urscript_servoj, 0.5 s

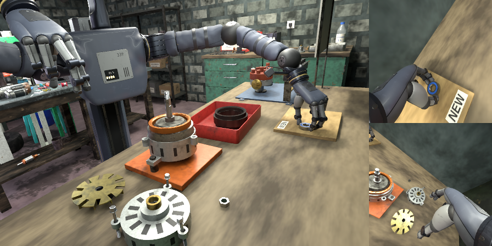R joints 126 63 -101 110 93 -73 34, 515 -258 273, 0 0 -100, 97 26 0, 94, tips 15 -8 124, 23 101 125, 6 101 125, -10 40 66, -21 39 60. L joints 99 50 -119 68 106 -35 -2, 682 376 27, 0 0 -100, -97 26 0, 37, tips 15 -20 125, 24 -72 126, 6 -72 125, -10 -40 66, -22 -39 60. Torso joints 608. Camera 1002 -344 345, -75 55 -37, 62 78 -9
servoj([2.2048, 1.1048, -1.7657, 1.9253, 1.6188, -1.2739, 0.5910]) # right
rq_move(6) # right
set_thumb([0.015, -0.008, 0.124]) # right
set_index([0.023, 0.101, 0.125]) # right
set_middle([0.006, 0.101, 0.125]) # right
set_ring([-0.010, 0.040, 0.066]) # right
set_little([-0.021, 0.039, 0.060]) # right
servoj([1.7296, 0.8785, -2.0819, 1.1819, 1.8433, -0.6116, -0.0388]) # left
rq_move(158) # left
set_thumb([0.015, -0.020, 0.125]) # left
set_index([0.024, -0.072, 0.126]) # left
set_middle([0.006, -0.072, 0.125]) # left
set_ring([-0.010, -0.040, 0.066]) # left
set_little([-0.022, -0.039, 0.060]) # left
set_torso([0.608])

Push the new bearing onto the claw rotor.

rq_move(4) # right
set_index([0.023, 0.102, 0.126]) # right
set_little([-0.021, 0.039, 0.059]) # right
rq_move(209) # left
set_thumb([0.017, -0.042, 0.120]) # left
set_index([0.023, -0.060, 0.124]) # left
set_middle([0.006, -0.061, 0.122]) # left
set_ring([-0.010, -0.040, 0.063]) # left
set_little([-0.021, -0.039, 0.057]) # left
